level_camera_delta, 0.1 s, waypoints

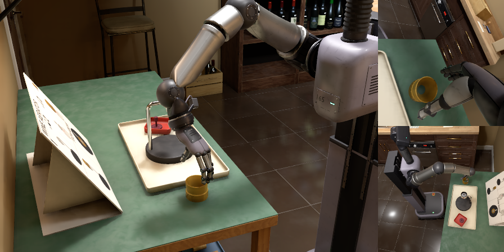R 4 581 915, -9 99 10, 69 14 -71, 81, tips 13 -10 104, 18 88 105, 3 89 105, -10 89 102. Base. Camera 666, -1 45 89, 100 3 0

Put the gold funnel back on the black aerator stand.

R500540500500501500491t500509501i500492501m500492500r500492500 B500500500
